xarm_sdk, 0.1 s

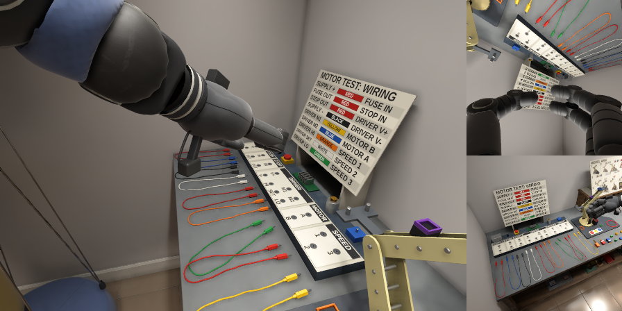R 722 -496 362, 69 42 -59, -53 85 -3, 19, tips 0 -22 159, 15 20 160, -15 20 160. Base. Camera 543 -840 538, 34 81 -47, 92 -39 0
arm.set_servo_cartesian([722.5, -495.6, 362.0, -177.3, 54.0, -145.8])
arm.set_gripper_position(106)
arm.move_thumb(0.0, -21.7, 158.7)
arm.move_index(15.2, 19.7, 159.6)
arm.move_middle(-15.2, 19.7, 159.6)
base.move(0.0, 0.0, 0.0)

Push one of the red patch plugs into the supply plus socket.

arm.set_servo_cartesian([720.8, -499.8, 357.6, -185.0, 54.4, -156.1])
arm.set_gripper_position(108)
arm.move_thumb(0.0, -21.6, 158.4)
arm.move_index(15.2, 19.9, 159.6)
arm.move_middle(-15.2, 19.9, 159.6)
base.move(-0.1, 0.0, 0.0)
